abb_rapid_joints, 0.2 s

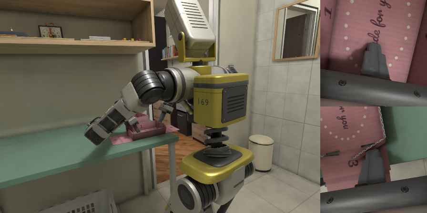R joints 48 34 -49 94 -105 80 -39, 476 -94 44, 7 50 -87, 99 -12 1, 0. L joints 45 30 -48 93 -108 88 -52, 450 82 17, -4 -43 -90, -99 13 -2, 0. Torso joints 392. Base. Camera -424 482 372, 82 -53 -20, -55 -83 -5
T_ROB_R: MoveAbsJ [47.9,34.4,-49.2,94.3,-104.8,80.3,-38.9], vmax, fine, tool0;
T_ROB_R: g_MoveTo 0.0;
T_ROB_L: MoveAbsJ [44.9,29.7,-48.3,93.0,-108.4,87.6,-51.9], vmax, fine, tool0;
T_ROB_L: g_MoveTo 0.0;
Set_torso [391.9];
Set_base [0.0,0.0,0.0];

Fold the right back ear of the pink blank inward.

T_ROB_R: MoveAbsJ [49.3,29.3,-51.7,92.6,-107.5,79.7,-35.6], vmax, fine, tool0;
T_ROB_L: MoveAbsJ [44.1,29.1,-49.2,91.2,-109.2,86.6,-52.9], vmax, fine, tool0;
Set_torso [390.9];
